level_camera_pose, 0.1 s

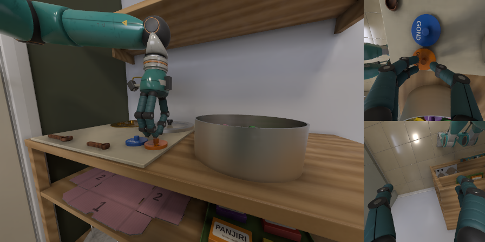R 388 -101 -170, 0 100 0, -82 -1 57, 126, tips 0 -75 146, 12 74 147, -12 74 147. L -68 71 309, -2 100 -6, 36 6 93, 21, tips 0 20 145, 12 -19 146, -12 -19 146. Base. Head 34 9. Camera 120, 0 15 99, 100 0 0
R597475208500600500418499557126t500500500i500500500m500500500 L483518327498600494536506593021t500500500i500500500m500500500 B500500500 E500500

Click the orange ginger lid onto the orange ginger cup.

R597475207 L483521327498600494536506593013t500495500i500505500m500505500
